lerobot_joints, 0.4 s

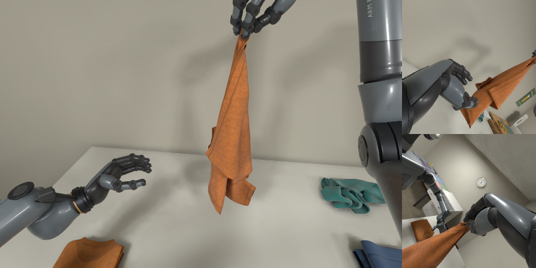R joints 83 41 -1 68 121 -109 -43, 542 -121 1435, 2 53 -84, -37 79 49, 0, tips 14 48 119, 24 51 123, 6 59 125, -13 51 121. L joints 7 65 -14 117 160 -24 -7, 520 118 1116, -6 -100 5, -99 5 -14, 44, tips 17 -17 124, 26 -77 125, 6 -77 125, -15 -77 121. Torso joints 698. Base. Head -4 33. Camera 139 -6 1473, 84 -6 -54, -7 -100 0
{"right_j1.pos": 83.0, "right_j2.pos": 40.9, "right_j3.pos": -0.6, "right_j4.pos": 67.9, "right_j5.pos": 120.6, "right_j6.pos": -108.5, "right_j7.pos": -43.5, "right_grip.pos": 0, "right_thumb_x.pos": 13.9, "right_thumb_y.pos": 48.2, "right_thumb_z.pos": 119.2, "right_index_x.pos": 23.9, "right_index_y.pos": 51.4, "right_index_z.pos": 122.8, "right_middle_x.pos": 5.6, "right_middle_y.pos": 58.6, "right_middle_z.pos": 124.7, "right_ring_x.pos": -12.9, "right_ring_y.pos": 50.9, "right_ring_z.pos": 121.3, "left_j1.pos": 6.9, "left_j2.pos": 65.3, "left_j3.pos": -13.8, "left_j4.pos": 116.9, "left_j5.pos": 160.5, "left_j6.pos": -24.1, "left_j7.pos": -7.5, "left_grip.pos": 46, "left_thumb_x.pos": 16.5, "left_thumb_y.pos": -16.5, "left_thumb_z.pos": 123.6, "left_index_x.pos": 26.3, "left_index_y.pos": -77.0, "left_index_z.pos": 124.6, "left_middle_x.pos": 5.6, "left_middle_y.pos": -77.2, "left_middle_z.pos": 124.9, "left_ring_x.pos": -15.3, "left_ring_y.pos": -77.3, "left_ring_z.pos": 120.9, "t1.pos": 698.1, "forward.pos": 0.0, "left.pos": 0.0, "turn_left.pos": 0.0, "pan.pos": -4.1, "tilt.pos": 32.9}

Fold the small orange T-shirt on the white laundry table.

{"right_j1.pos": 89.6, "right_j2.pos": 43.5, "right_j3.pos": -9.0, "right_j4.pos": 60.1, "right_j5.pos": 128.1, "right_j6.pos": -113.8, "right_j7.pos": -51.4, "right_grip.pos": 0, "right_thumb_x.pos": 20.9, "right_thumb_y.pos": 68.8, "right_thumb_z.pos": 107.9, "right_index_x.pos": 23.3, "right_index_y.pos": 37.5, "right_index_z.pos": 115.9, "right_middle_x.pos": 5.6, "right_middle_y.pos": 47.3, "right_middle_z.pos": 119.5, "right_ring_x.pos": -13.0, "right_ring_y.pos": 50.9, "right_ring_z.pos": 121.3, "left_j1.pos": 4.4, "left_j2.pos": 61.2, "left_j3.pos": -13.4, "left_j4.pos": 117.3, "left_j5.pos": 159.9, "left_j6.pos": -24.0, "left_j7.pos": -4.4, "left_grip.pos": 46, "left_thumb_x.pos": 16.6, "left_thumb_y.pos": -16.3, "left_thumb_z.pos": 123.6, "left_index_x.pos": 26.1, "left_index_y.pos": -76.3, "left_index_z.pos": 124.6, "left_middle_x.pos": 5.6, "left_middle_y.pos": -77.3, "left_middle_z.pos": 124.9, "left_ring_x.pos": -15.2, "left_ring_y.pos": -77.5, "left_ring_z.pos": 120.9, "t1.pos": 697.8, "forward.pos": 0.0, "left.pos": 0.0, "turn_left.pos": 0.0, "pan.pos": -4.1, "tilt.pos": 32.8}
